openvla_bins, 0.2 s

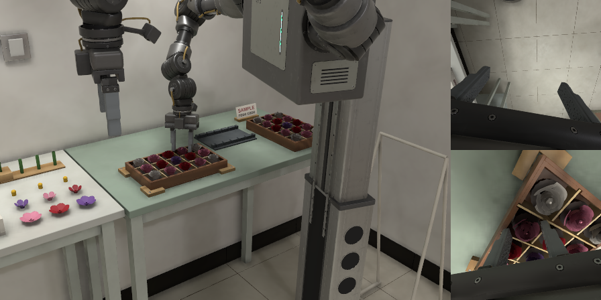R -152 -7 1713, -3 97 26, 99 7 -15, 48. L -197 -58 833, -1 92 40, 33 38 -86, 110. Base. Camera 738, 1 -92 -40

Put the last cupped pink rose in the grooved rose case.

128 117 123 128 128 128 129 128 128 128 128 128 128 255 128 128 128
